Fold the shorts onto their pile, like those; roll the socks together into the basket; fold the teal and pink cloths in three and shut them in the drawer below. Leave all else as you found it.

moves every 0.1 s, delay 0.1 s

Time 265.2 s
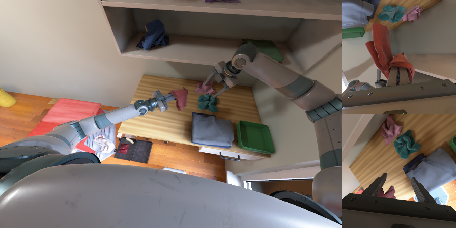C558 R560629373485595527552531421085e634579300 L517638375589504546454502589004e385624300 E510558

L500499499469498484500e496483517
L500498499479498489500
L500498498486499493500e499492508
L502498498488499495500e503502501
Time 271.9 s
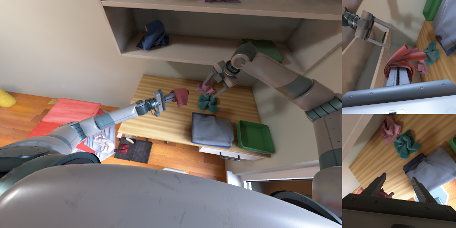C558 R558629373485595526552530420088e633579301 L517638375589504546508597476004e385625299 E510558

R464497504494503497500
R459497504494503497500
R456497504494503497500
R456496505494503497500
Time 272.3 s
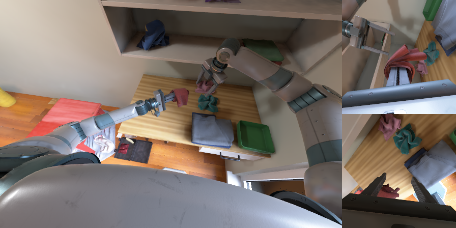C558 R546629375489598519550522416088e622579310 L517638375589504546508597476004e386625299 E510558

R457496505494503497500e454492529
R460497504494503497500
R464497503494502497500
R472498502494502497500
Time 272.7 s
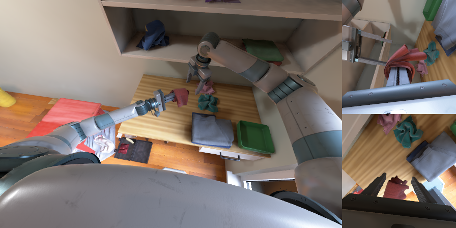C558 R531628377494599512548513413088e606576321 L517638375589504546508597476004e386625299 E510558

R480499501495502498500
R488502499497502499500
R493505498
R496512497
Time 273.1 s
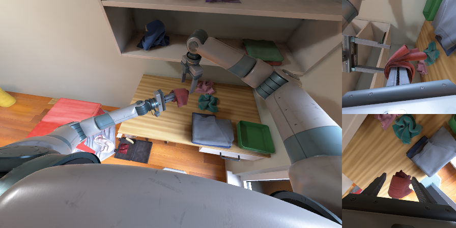C558 R524628378497600506546507411088e596575325 L517638375589504546508597476004e386625299 E510558

R497518497500500500500
R498523497
R498526497
R498527497
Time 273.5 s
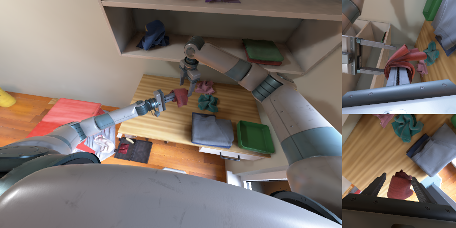C558 R522635377497600506546507411088e594578325 L517638375589504546508597476004e386625299 E510558

R498526496
R498523497
R499519497e498508498
R500512497
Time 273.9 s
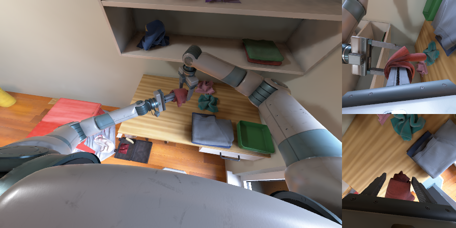C558 R521645376497600506546507411088e593585323 L517638375589504546508597476004e386625299 E510558

R500505498
hold
hold
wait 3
R501499499500500500497
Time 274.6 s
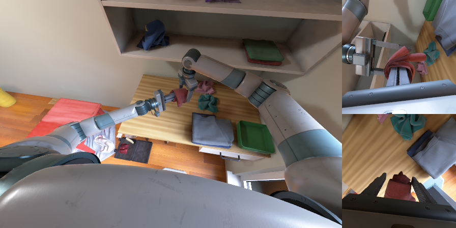C558 R521646376497600506546507411088e593585323 L517638375589504546508597476004e386625299 E510558

hold
R501499499500500500497
hold
R501499498500500500497
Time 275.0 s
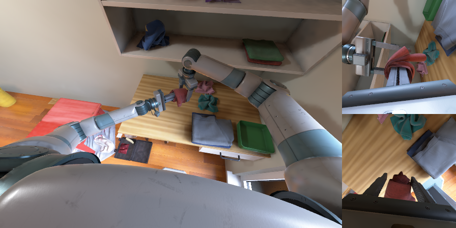C558 R521646376497600506546507411082e593585323 L517638375589504546508597476004e386625299 E510558

hold
R501499498500500500497
hold
R501499499500500500497
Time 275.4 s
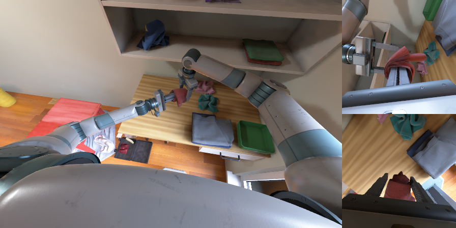C558 R521646376497600506546506411076e593585323 L517638375589504546508597476004e386625299 E510558

hold
R501499499501500500497
hold
R501499498500500500497
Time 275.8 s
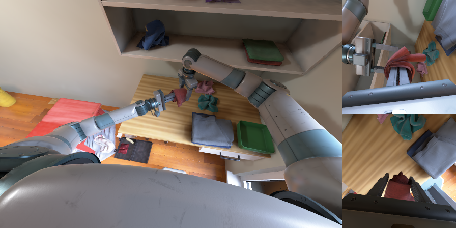C558 R521646376497600506546507411070e593585323 L517638375589504546508597476004e386625299 E510558

hold
R500499499500500500497
hold
R500499499500500500497
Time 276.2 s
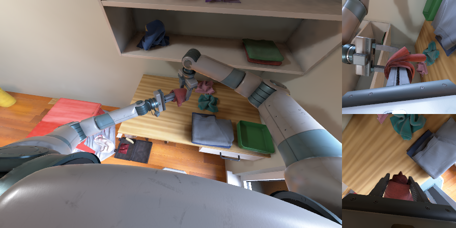C558 R521646376497600506546506411064e593585323 L517638375589504546508597476004e386625299 E510558

hold
R501498498500500500497
hold
R501499499501500500497
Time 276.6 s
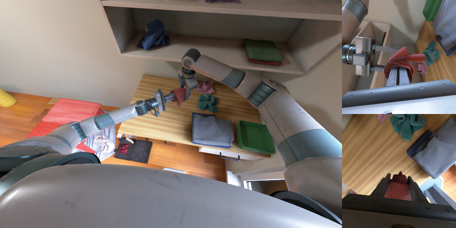C558 R521646376497600506546506411058e593585323 L517638375589504546508597476004e386625299 E510558

R501499499
hold
hold
R501499498500500500497
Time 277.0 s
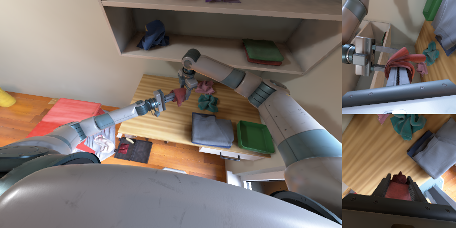C558 R521646376497600506546507411055e593585323 L517638375589504546508597476004e386625299 E510558

hold
R501499498500500500497
hold
R501499499500500501497
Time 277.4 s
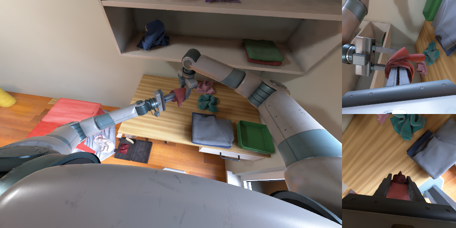C558 R521646376497600506546507411050e593585323 L517638375589504546508597476004e386625299 E510558

hold
R501499499500500500497
hold
R500499498500500500497
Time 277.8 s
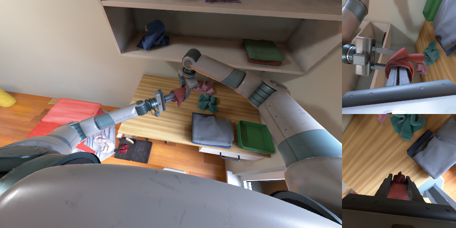C558 R522646376497600506546507411046e593585323 L517638375589504546508597476004e386625299 E510558

hold
R500499498500500500497
hold
R501499498501500500497
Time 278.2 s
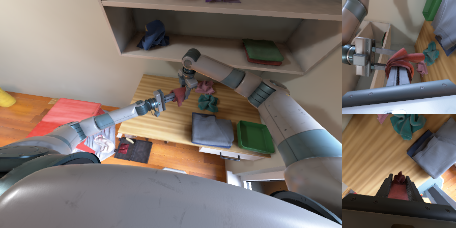C558 R521646376497600506546506411043e593585323 L517638375589504546508597476004e386625299 E510558

hold
R501499498501500501497
R500499498500500501497
R500499498500500500497
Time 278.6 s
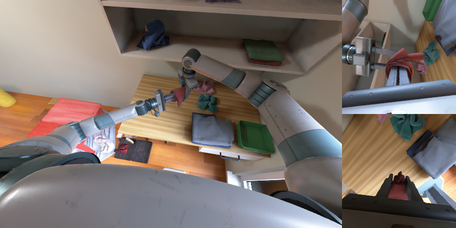C558 R522646376497600506545507411042e593585323 L517638375589504546508597476004e386625299 E510558

R500499498500500500497
R500499498501500500497
R500499498501500500497
R500499498501500500497
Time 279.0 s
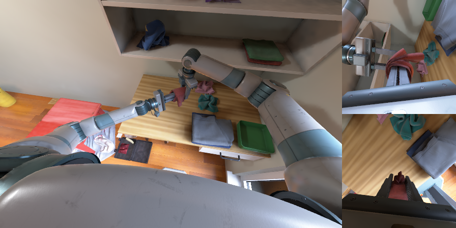C558 R522646376497600506545506411041e593585323 L517638375589504546508597476004e386625299 E510558

R500499498500499501497
R500499498500499501497
R500499498500500501497
R500499498501500500497
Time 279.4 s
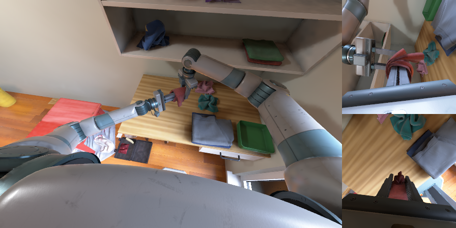C558 R521646376497600505546506411040e593585323 L517638375589504546508597476004e386625299 E510558

R500499498501500500497
R500499498501500500497
hold
R500499498500500500497
R500499498500499501497
R500499498501499501497
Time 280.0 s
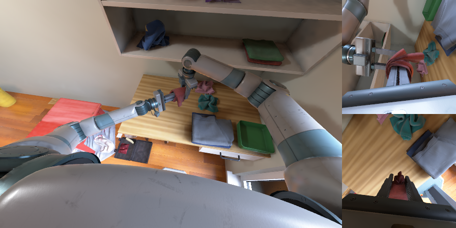C558 R522646376497600506545506411040e593585323 L517638375589504546508597476004e386625299 E510558

R500499498501500501497
R500499498501500500497
hold
R500499498501500500497
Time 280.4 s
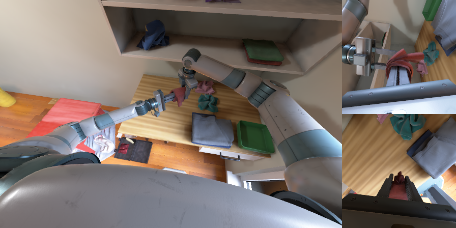C558 R522646376497600506545506411040e593585323 L517638375589504546508597476004e386625299 E510558

hold
R500499498500500500497
R500499498500499501497
R500499498500499501497
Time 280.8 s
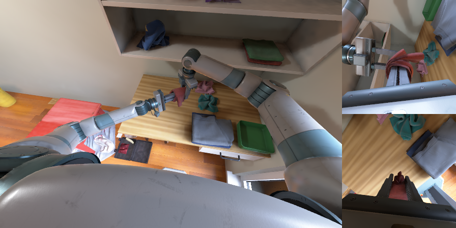C558 R522646376498600506545506411040e593585323 L517638375589504546508597476004e386625299 E510558

hold
R500499498501500500497
hold
R500499498501500500497
hold
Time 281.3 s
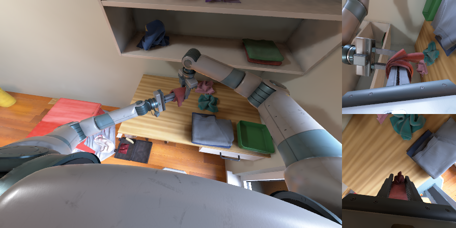C558 R522646376497600506545506411040e593585323 L517638375589504546508597476004e386625299 E510558

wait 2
L502499500499499500510
L502499500499499500505
R499499498500500501497
R499499498500499501497
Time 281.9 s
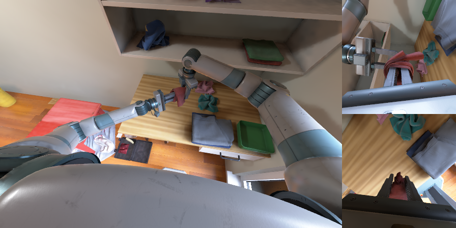C558 R522646376497600506545506411038e593585323 L517638375589505546508597476007e386625299 E510558

L501498499
R499498498501499500500 L499498498
R499498498501500500500 L497498497
R499499498501500500497 L496498496
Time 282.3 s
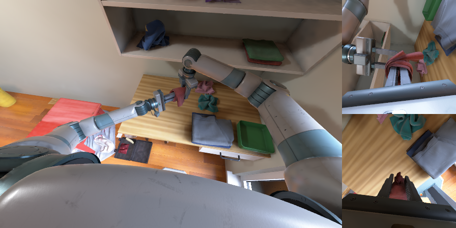C558 R522646376497600505546506411036e593585323 L517638374589505546508597475007e385624299 E510558

L496499496
R500499499501500500497 L497499496
R501499499
R501499499500500500497
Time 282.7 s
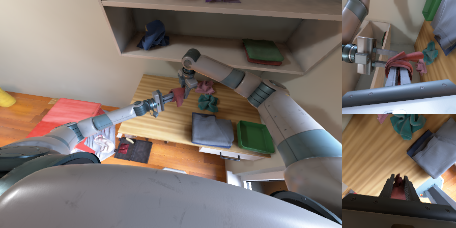C558 R521646376497600506546506411031e593585323 L515638374588505546508597475007e384624298 E510558

hold
R501499499500500501497
hold
R501499498500500500497
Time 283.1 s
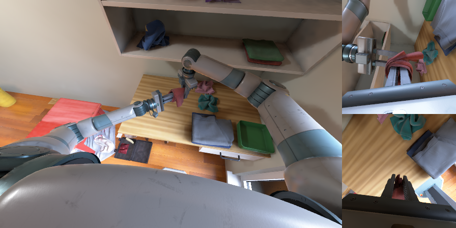C558 R521646376497600506546506411026e593585323 L515638374588505546508597475007e384624297 E510558

R501499498500500500500
R500499498500500500497
hold
R500499499501500500497
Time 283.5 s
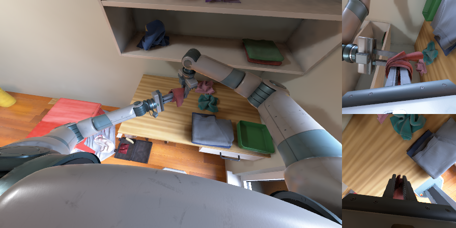C558 R521646376497600506546506411022e593585323 L515638373589505546508597475007e384624297 E510558

L501499499
R501498499500500500497
R501498498
R501498498500500500497
